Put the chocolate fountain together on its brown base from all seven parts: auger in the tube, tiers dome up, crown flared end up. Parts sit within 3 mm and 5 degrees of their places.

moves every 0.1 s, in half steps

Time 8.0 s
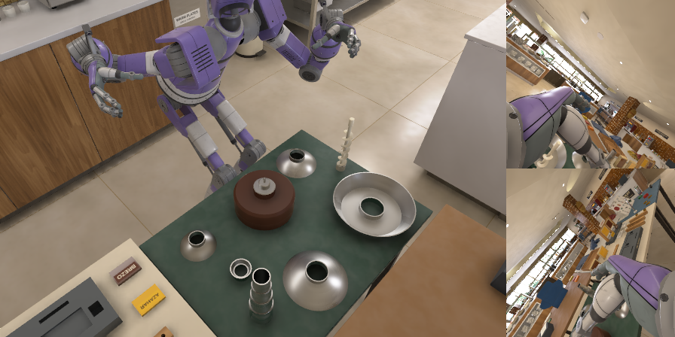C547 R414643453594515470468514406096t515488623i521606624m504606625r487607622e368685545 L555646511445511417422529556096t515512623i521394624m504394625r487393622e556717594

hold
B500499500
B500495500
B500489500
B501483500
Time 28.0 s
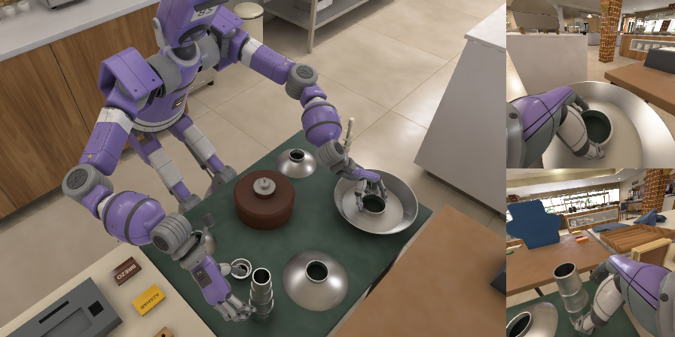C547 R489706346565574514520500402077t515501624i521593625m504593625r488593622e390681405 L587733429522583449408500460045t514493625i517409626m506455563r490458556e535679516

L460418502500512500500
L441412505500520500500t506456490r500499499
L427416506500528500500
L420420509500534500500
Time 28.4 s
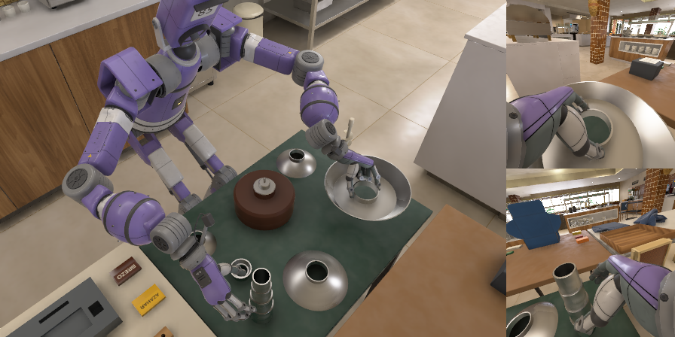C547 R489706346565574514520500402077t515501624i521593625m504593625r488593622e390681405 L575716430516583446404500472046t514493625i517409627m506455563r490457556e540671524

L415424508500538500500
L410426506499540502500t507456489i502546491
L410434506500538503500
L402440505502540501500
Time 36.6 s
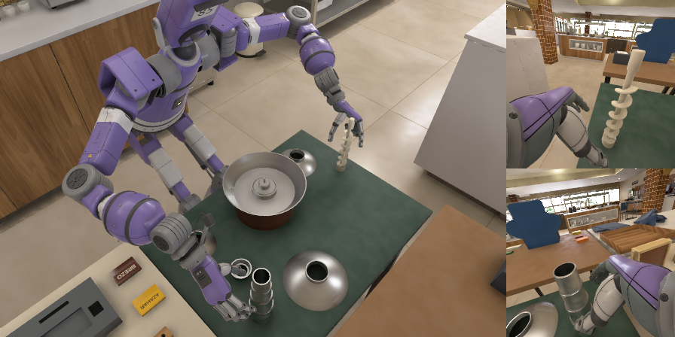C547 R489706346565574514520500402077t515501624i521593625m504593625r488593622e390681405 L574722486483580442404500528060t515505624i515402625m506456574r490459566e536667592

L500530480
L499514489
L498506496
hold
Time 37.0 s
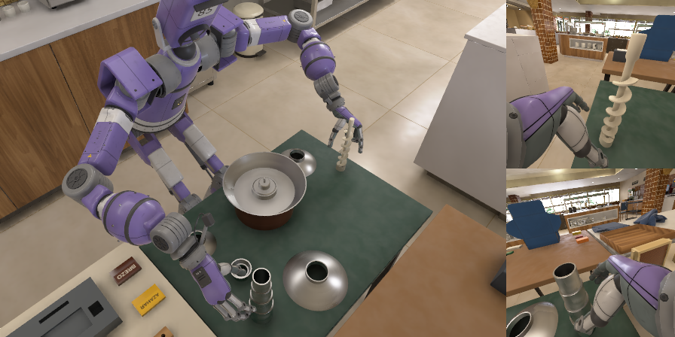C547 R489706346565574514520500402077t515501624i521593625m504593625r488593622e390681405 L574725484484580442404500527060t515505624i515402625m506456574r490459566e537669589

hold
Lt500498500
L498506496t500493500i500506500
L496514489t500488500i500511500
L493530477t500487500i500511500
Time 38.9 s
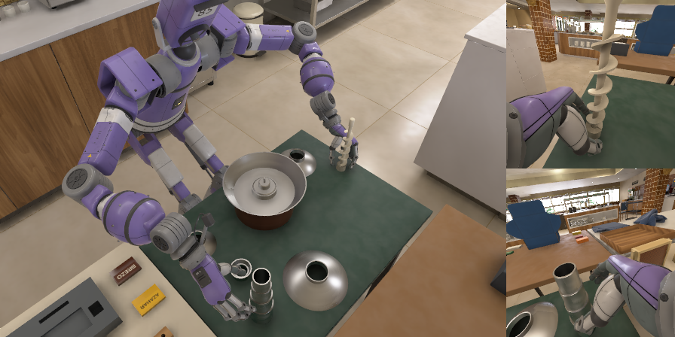C547 R489706346565574514520500402077t515501624i521593625m504593625r488593622e390681405 L571737475484580442404500527027t515482624i515424625m506456575r490460566e540676580

Lt500496500i500505500
Lt500497500i500505500
Lt500497500i500505500
Lt500497500i500505500
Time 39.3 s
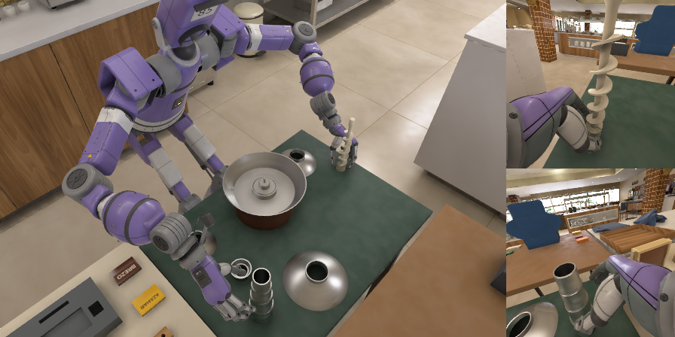C547 R489706346565574514520500402077t515501624i521593625m504593625r488593622e390681405 L571737475484580442404500527020t515478624i515430625m506456574r490460566e540676580

Lt500497500i500505500
Lt500497500i500505500
Lt500496500i500505500
Lt501493499i501508498m500500499
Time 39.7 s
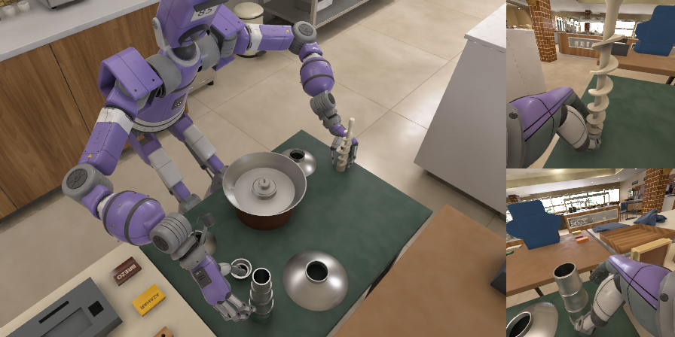C547 R489706346565574514520500402077t515501624i521593625m504593625r488593622e390681405 L571737475484580442404500527016t515477624i515433626m506456574r490460566e540676580

Lt502478494i503522492m500500497r500500497
Lt504465486i506533484
Lt504461484i506535482m500500497r500500497
Lt504460483i507537481m500500497r500500497
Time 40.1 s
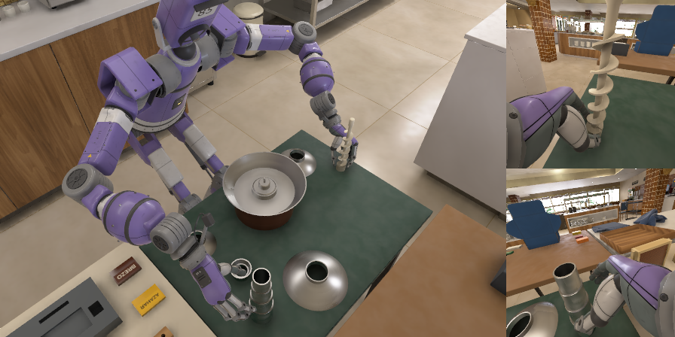C547 R489706346565574514520500402077t515501624i521593625m504593625r488593622e390681405 L571737475484580442404500527013t515474624i516436625m506456571r490460563e540676580

Lt504460482i507538480m500500497r500500497
Lt505459481i507539479m500500497r500500497
Lm500500497r500500497
Lt505463484i506537482m500500497
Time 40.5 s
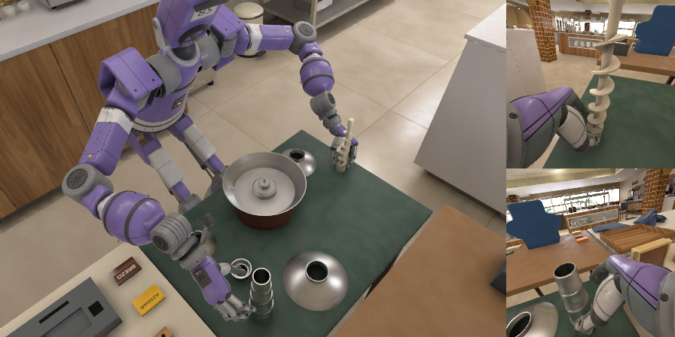C547 R489706346565574514520500402077t515501624i521593625m504593625r488593622e390681405 L571737475484580442404500527013t515474624i515435625m506456567r490460559e540676580

Lt504471489i505530487m500500497r500499497
L500496500t503479493i503522492m500500497
L500492500t503481494i503520493m500500497
L500480500m500499498r500499499
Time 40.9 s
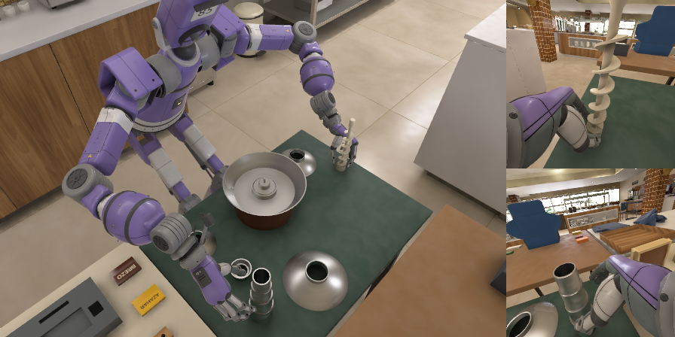C547 R489706346565574514520500402077t515501624i521593625m504593625r488593622e390681405 L571736475484580442404500527014t515475624i515435625m506456563r490459556e540676580

L498466499
L497442498500502500500
L491424493500506500500t502478494i503522492r499499500
L475412483500512500500t503473492i504526490e504460505
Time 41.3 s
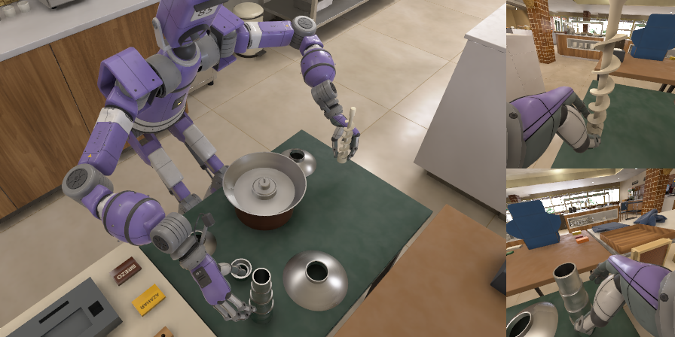C547 R489706346565574514520500402077t515501624i521593625m504593625r488593622e390681405 L570724474482580442405500530014t515475624i517435625m506455562r490457556e540672582

L456410471500518500500t503469489i504530487r500499500e506458495
L438418459500524500500t504465486i502534484e508468486
L424432451500526500500t508463484i500537480e510480477
L416446448500528500500t512459481i504540477e513484464
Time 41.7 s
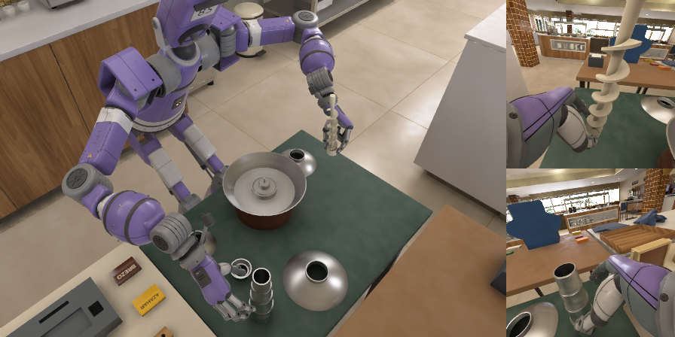C547 R489706346565574514520500402077t515501624i521593625m504593625r488593622e390680405 L556708466474580446411501545013t510473623i517436625m506455562r490457556e542665579

L412454444500528500500e515484458
L408462442500528500500t513459481i507540478e515488451
L408468442500528500500t511459480e514488443
L410470440499528502500e513486437
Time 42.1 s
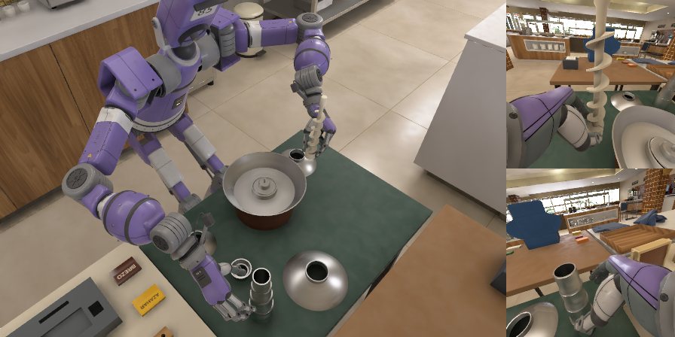C547 R489706346565574514520500402077t515501624i521593625m504593625r488593622e390680405 L537701454464580453421501562012t521473624i515435625m506455562r490457556e545662569

L408470442499526502500t503459480
L407472441500526500500
L405476439500526500500t498461481
L407486441500522500500
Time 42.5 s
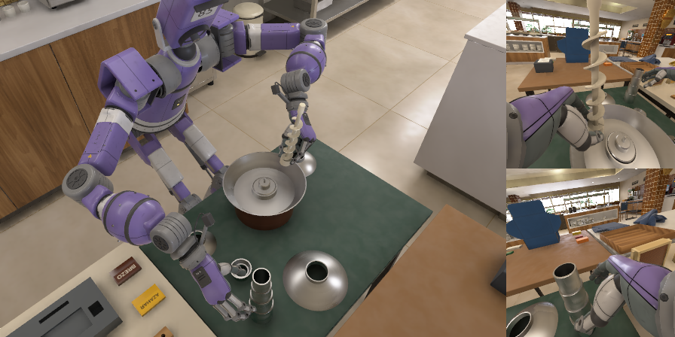C547 R489706346565574514520500402077t515501624i521593625m504593625r488593622e390681405 L518696442455580460434500575012t522472624i515435625m506455562r490457556e546660554

L413496445500516500500e495494418
L429510455499510502500
L450522469t498461481
L475526486
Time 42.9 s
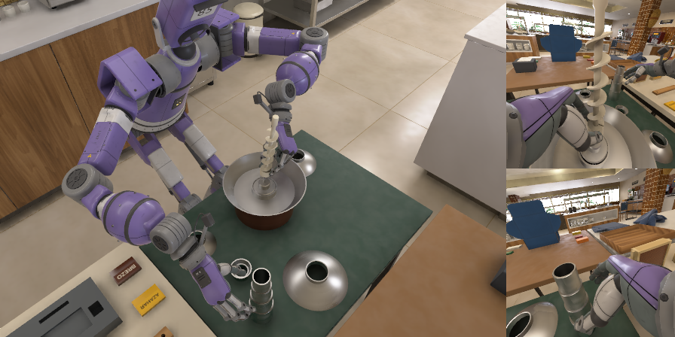C547 R489706346565574514520500402077t515501624i521593625m504593625r488593622e390680405 L504698434452580463439500579012t519472624i515435625m506455562r490457556e546661541

L492514497t497467486i507535483
Lt497475491i505528488m500499499r500499499
L502502501t498483495i504521493
Li503520493
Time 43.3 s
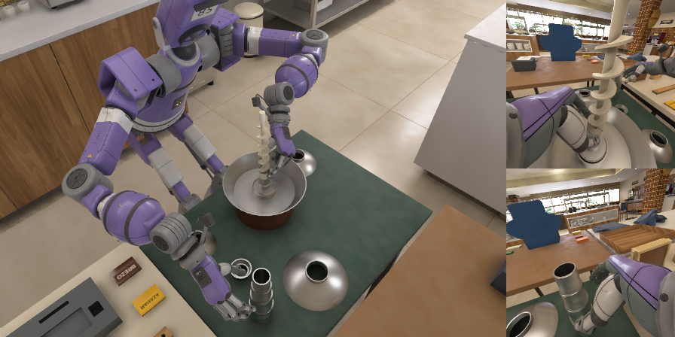C547 R489706346565574514520500402077t515501624i521593625m504593625r488593622e390680405 L504700434452580463439500579014t512474624i517436625m506454562r490456555e545663540

Lt504481495r500501500
L500500500
L500502500503500500500
L501504498506500502500t504480494m500501501
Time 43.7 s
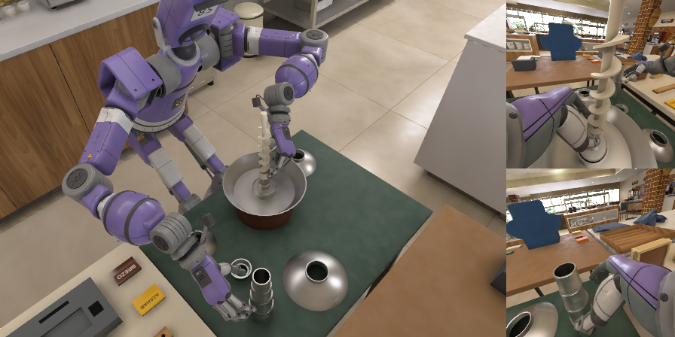C547 R489706346565574514520500402077t515501624i521593625m504593625r488593622e390680405 L504700434452580464439499579014t513474624i517436625m506454562r490457555e545662540

L502508497512500504500
L502510497514500505500
L501510498509500505500
L498510499
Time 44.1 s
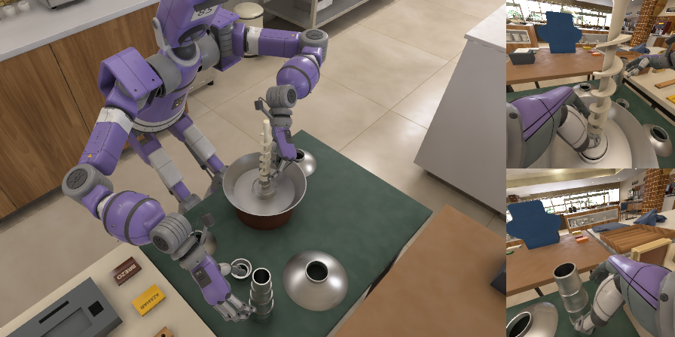C547 R489706346565574514520500402077t515501624i521593625m504593625r488593622e390680405 L504702434450581469439492579014t514474624i517436625m506455562r490457555e545661537

L500510500
L500510500
L500510500
L500510500t504480494r500500501
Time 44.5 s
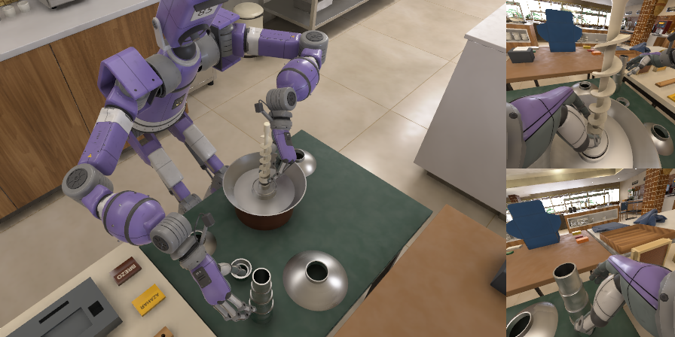C547 R489706346565574514520500402077t515501624i521593625m504593625r488593622e390680405 L504704434450581469439491579014t514474624i517436625m506455562r490457555e545663537

L500510500
L500510500
L500512500
L500512500
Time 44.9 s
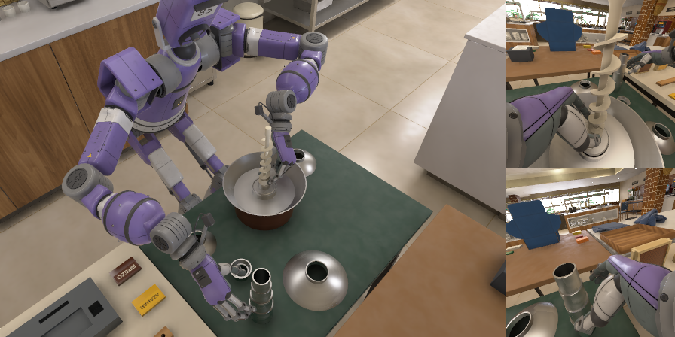C547 R489706346565574514520500402077t515501624i521593625m504593625r488593622e390680405 L504706434450581469439492579014t516474624i517436625m506455562r490457556e545664537

L500510500
L500508500
Lt504475492i503523491
Lt504471490i503527489
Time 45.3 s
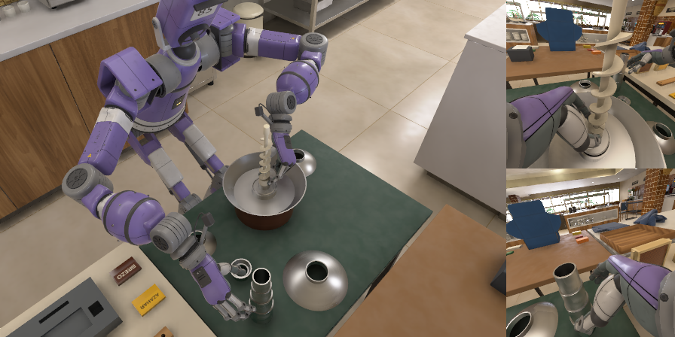C547 R489706346565574514520500402077t515501624i521593625m504593625r488593622e390680405 L505707434450581469439492579014t516475624i518436625m506455562r490457556e545665537

Lt504467487i503530486
Lt505463484i503534483
L500500500500500500500t506459481i503537480
hold
